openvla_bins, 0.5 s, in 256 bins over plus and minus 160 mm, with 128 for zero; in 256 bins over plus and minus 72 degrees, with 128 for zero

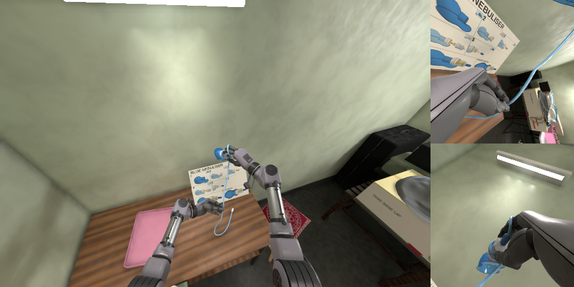R 63 66 740, -56 -1 83, -38 -89 -26, 27, tips 14 29 124, 23 71 125, 5 71 126, -12 43 56, -28 40 51. L 31 347 773, 97 19 -13, -16 17 -97, 0, tips 14 -39 126, 21 -53 126, 5 -51 127, -11 -47 122, -28 -49 110. Base. Head 6 40. Camera 1028, 0 -77 -64

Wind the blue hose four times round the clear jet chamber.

173 144 146 125 162 89 34 128 128 128 128 128 128 128 128 128 128 128 128 128 128 128 131 123 134 139 124 152 0 128 128 128 128 128 128 128 128 128 128 128 128 128 128 128 128 128 128 128 128
